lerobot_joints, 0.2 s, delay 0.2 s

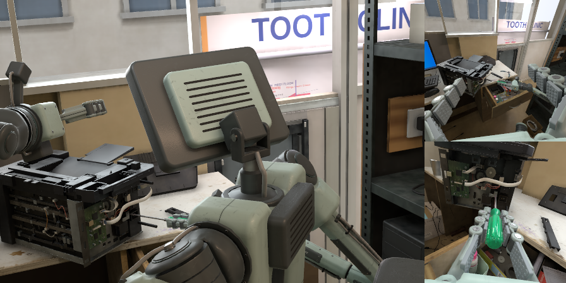R joints -41 13 33 142 -133 24 -11, 437 -383 831, 99 -5 -10, -6 -100 -5, 20. L joints 65 47 -4 132 -70 68 28, 368 68 1216, 28 -95 -13, -92 -30 26, 116. Torso joints 279. Camera -230 761 1399, 42 -87 -26, -91 -42 -6
{"right_j1.pos": -40.8, "right_j2.pos": 13.4, "right_j3.pos": 33.5, "right_j4.pos": 141.6, "right_j5.pos": -133.0, "right_j6.pos": 24.0, "right_j7.pos": -11.5, "right_grip.pos": 18, "left_j1.pos": 64.5, "left_j2.pos": 46.7, "left_j3.pos": -4.2, "left_j4.pos": 131.8, "left_j5.pos": -70.0, "left_j6.pos": 68.3, "left_j7.pos": 27.5, "left_grip.pos": 100, "t1.pos": 279.0}

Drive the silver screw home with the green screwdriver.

{"right_j1.pos": -40.2, "right_j2.pos": 9.9, "right_j3.pos": 29.1, "right_j4.pos": 142.3, "right_j5.pos": -148.0, "right_j6.pos": 20.5, "right_j7.pos": -52.7, "right_grip.pos": 0, "left_j1.pos": 64.7, "left_j2.pos": 46.6, "left_j3.pos": -4.3, "left_j4.pos": 131.8, "left_j5.pos": -70.1, "left_j6.pos": 68.3, "left_j7.pos": 27.6, "left_grip.pos": 100, "t1.pos": 278.4}
